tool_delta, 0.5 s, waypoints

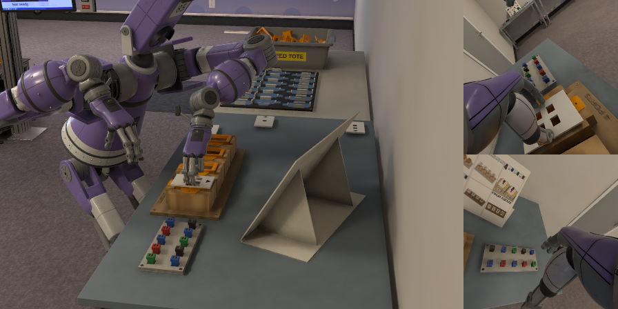R -273 595 1425, 0 100 0, 76 0 -65, 96, tips 15 -12 123, 21 106 124, 4 106 125, -13 107 122. L -113 751 1609, 0 100 0, 18 0 98, 48, tips 15 -15 124, 23 -78 125, 6 -78 125, -10 -40 66. Base. Camera 843, 0 39 92, 100 0 0

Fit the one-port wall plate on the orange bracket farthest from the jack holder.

R500500500501500500500t500500500i500500500m500500500r500500500 L500502460500500500501t500499501i500499500m500499500r500500500 B500500500
